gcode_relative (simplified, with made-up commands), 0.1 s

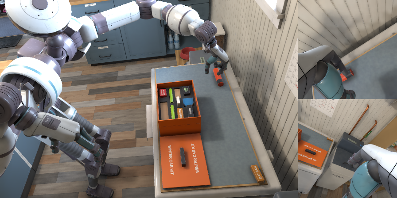R 426 -503 417, 0 -1 -100, 100 0 0, 119, tips 21 -14 152, 30 130 154, 6 130 155. L 834 249 130, -29 -3 -96, -93 -23 29, 28, tips 21 -25 153, 22 -92 155, 9 -55 93. Base. Camera 801 -865 1018, -22 69 -69, 97 19 -13

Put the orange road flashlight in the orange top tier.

T2 G91 G1 X8.6 Y17.0 Z-4.2 A-0.6 B1.1 C0.2 S27.7
